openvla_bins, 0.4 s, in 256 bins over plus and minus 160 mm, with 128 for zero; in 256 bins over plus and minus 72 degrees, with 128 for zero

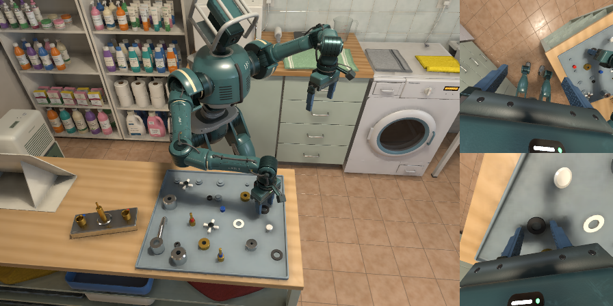R 129 199 1180, 2 73 68, -72 48 -50, 54. L 330 -190 1153, 2 74 68, -77 45 -46, 110. Base. Camera 1837, -2 -74 -68

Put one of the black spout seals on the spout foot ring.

128 134 134 128 128 128 125 128 128 128 128 128 128 255 128 128 128
